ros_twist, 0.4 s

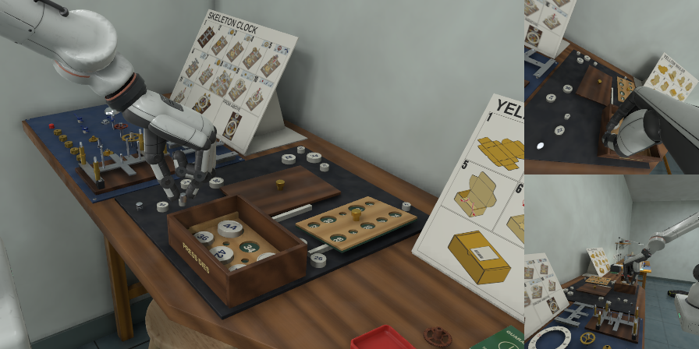R 474 41 102, -1 1 -100, 97 -23 -2, 0, tips 21 51 177, 23 81 178, 9 62 100, -14 58 89, -31 57 81. Base. Camera 178 -754 555, 44 78 -45, 87 -49 1

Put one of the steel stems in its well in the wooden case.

twist: {linear: {x: 0.037, y: -0.122, z: 0.015}, angular: {x: 0.00, y: -0.02, z: 0.29}}
gripper: {position: 0.000}
thumb: {thumb_x: 0.000, thumb_y: 0.000, thumb_z: 0.000}
index: {index_x: 0.000, index_y: 0.000, index_z: 0.000}
middle: {middle_x: 0.000, middle_y: 0.000, middle_z: 0.000}
ring: {ring_x: 0.000, ring_y: 0.000, ring_z: 0.000}
little: {little_x: 0.000, little_y: 0.000, little_z: 0.000}
cmd_vel: {linear: {x: 0.000, y: 0.000}, angular: {z: 0.000}}
